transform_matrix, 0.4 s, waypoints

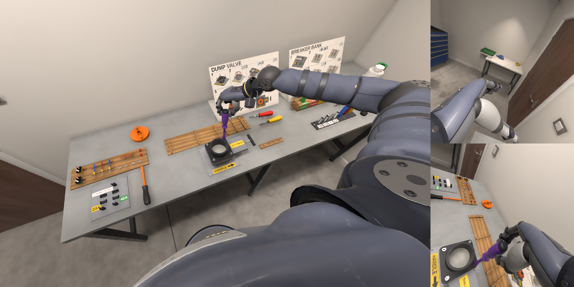R 523 -243 1123, 4 8 -100, 75 65 8, 19, tips 13 31 123, 25 66 126, 6 63 124, -11 43 56, -22 42 51. L 396 404 1464, 74 40 -54, 48 -88 0, 96, tips 15 12 123, 21 -106 124, 4 -106 125, -13 -107 122, -28 -104 102. Base. Head -22 57. Camera 112 -26 1615, 50 -21 -84, -38 -92 0
right matrix: -0.656 0.753 0.040 0.523 0.754 0.652 0.083 -0.243 0.037 0.084 -0.996 1.123; gripper: 0.019; thumb: 0.013 0.031 0.123; index: 0.025 0.066 0.126; middle: 0.006 0.063 0.124; ring: -0.011 0.043 0.056; little: -0.022 0.042 0.051
left matrix: 0.473 0.479 0.739 0.396 0.259 -0.878 0.403 0.404 0.842 0.001 -0.539 1.464; gripper: 0.096; thumb: 0.015 0.012 0.123; index: 0.021 -0.106 0.124; middle: 0.004 -0.106 0.125; ring: -0.013 -0.107 0.122; little: -0.028 -0.104 0.102
base: 0.000 0.000 0.000
head: -0.390 1.000

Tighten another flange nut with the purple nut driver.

right matrix: -0.573 0.818 0.043 0.523 0.818 0.569 0.083 -0.244 0.043 0.083 -0.996 1.117; gripper: 0.004; thumb: 0.018 0.055 0.114; index: 0.022 0.050 0.120; middle: 0.006 0.052 0.120; ring: -0.010 0.043 0.057
left matrix: 0.474 0.479 0.739 0.398 0.258 -0.878 0.403 0.404 0.842 -0.001 -0.540 1.463
head: -0.388 0.998
